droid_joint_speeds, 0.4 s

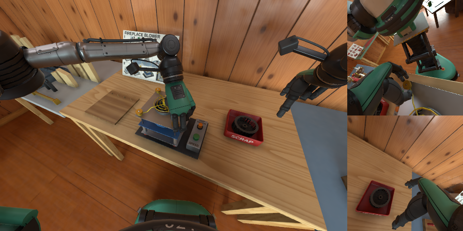R joints 117 82 -95 132 -116 94 -99, 438 -323 227, 0 0 -100, 82 -57 0, 96, tips 15 -12 123, 23 106 124, 6 106 126, -10 40 66, -22 39 60. L joints 108 28 -100 94 134 -86 -95, 383 20 166, 2 0 -100, 92 39 1, 33, tips 15 -22 124, 24 -70 125, 5 -70 125, -10 -42 59, -22 -41 54. Torso joints 233. Base. Head 4 41. Camera 143 6 481, 65 5 -75, 7 -100 -1

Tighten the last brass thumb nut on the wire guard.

[-0.01, 0.00, 0.00, 0.00, 0.00, -0.01, 0.00, 0.00, 0.000, 0.000, 0.000, 0.000, 0.000, 0.000, 0.000, 0.000, 0.000, 0.000, 0.000, 0.000, 0.000, 0.000, 0.000, 0.32, 0.65, -0.32, 0.81, -0.37, 1.33, 1.86, 0.65, 0.000, -0.003, 0.002, 0.000, 0.000, 0.000, 0.003, 0.000, 0.000, 0.000, 0.001, 0.011, 0.001, 0.002, 0.011, 0.002, 0.000, 0.000, 0.000, 0.00, 0.00]
